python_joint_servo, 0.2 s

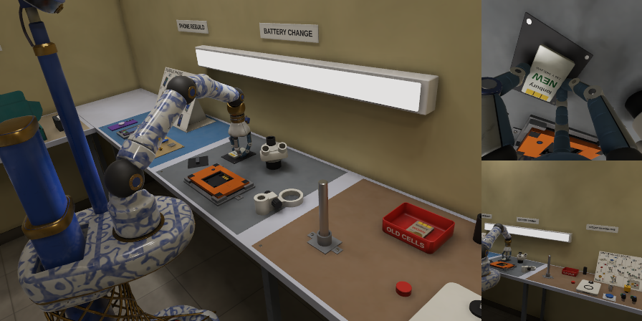R joints -39 54 5 65 -4 62 114, 503 396 24, -1 0 -100, 35 -94 0, 32, tips 0 -58 146, 6 4 147, -6 4 148. Torso joints 467. Base. Camera 191 -1007 715, 19 87 -45, 96 -27 -12
arm.servo_j([-0.680, 0.938, 0.088, 1.129, -0.074, 1.080, 1.983])
arm.gripper.move(0.032)
arm.move_thumb(0.000, -0.058, 0.146)
arm.move_index(0.006, 0.004, 0.147)
arm.move_middle(-0.006, 0.004, 0.148)
torso.move(0.467)
base.move(0.000, 0.000, 0.000)

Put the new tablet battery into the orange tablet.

arm.servo_j([-0.681, 0.926, 0.088, 1.123, -0.073, 1.097, 1.982])
arm.gripper.move(0.035)
arm.move_thumb(0.000, -0.032, 0.144)
arm.move_index(-0.020, -0.011, 0.125)
arm.move_middle(0.020, -0.011, 0.126)
